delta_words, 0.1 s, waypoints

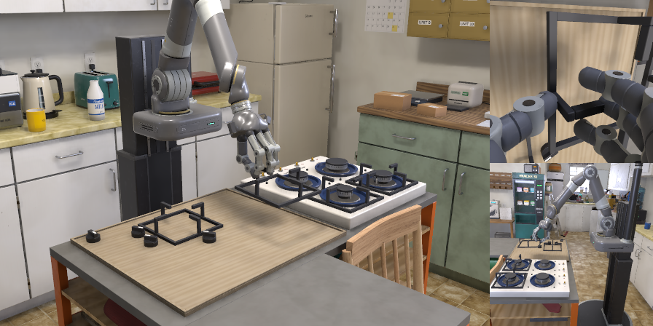R 44 482 1490, 29 91 -31, 61 -42 -67, 41, tips 0 -26 175, 30 15 175, 0 38 180, -30 14 175. Base. Camera 645, 0 30 96, 100 0 0

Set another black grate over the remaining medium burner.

R right 15 up 8 away 51 tipaway 0 close 15t500516494i500501500m500473493r500501500 B501500500
